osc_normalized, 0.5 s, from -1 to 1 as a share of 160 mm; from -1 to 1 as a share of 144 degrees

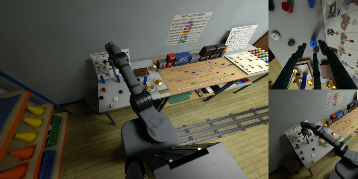R 717 130 903, 0 0 -100, 89 46 0, 53. Base. Head -17 56. Camera 8 148 1613, 53 -16 -83, -29 -96 0

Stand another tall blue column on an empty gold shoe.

[0.010, 0.002, -0.246, 0.000, 0.000, 0.000, 0.17, 0.000, 0.000, 0.000, 0.000, 0.000]
